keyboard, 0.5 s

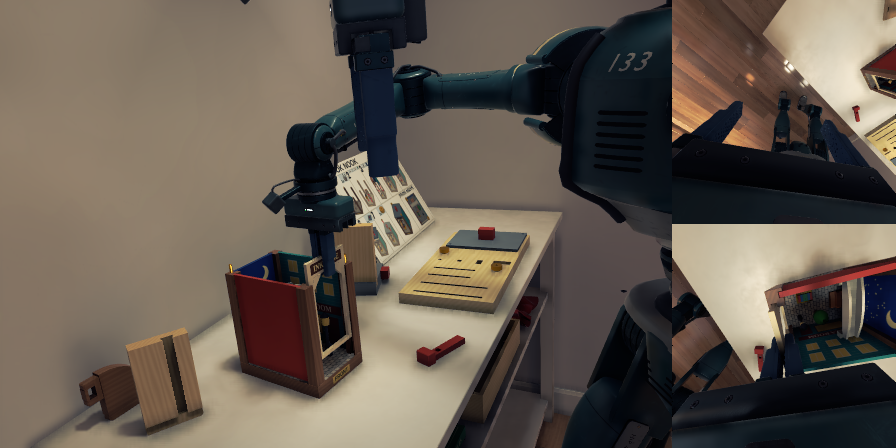R -53 328 867, 0 100 -1, -81 0 59, 5. L 24 71 449, 0 100 0, -2 0 100, 110. Base. Camera 540, -3 28 96, 99 11 0

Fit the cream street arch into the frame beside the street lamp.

R> f31 x5
